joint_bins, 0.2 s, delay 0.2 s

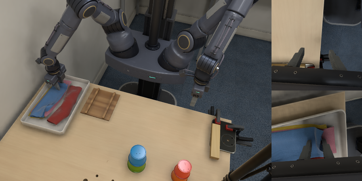R joints -12 49 -58 109 35 37 36, 368 -388 24, -8 1 -100, -99 9 8, 26. L joints 56 8 43 136 -41 40 -72, 281 289 115, 0 0 -100, -100 2 0, 64. Torso joints 444. Base. Camera 1049 193 988, -63 -16 -76, -31 95 6

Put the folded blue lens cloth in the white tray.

126 134 124 122 122 139 134 95 128 128 128 128 128 128 128 150 128 128 128 128
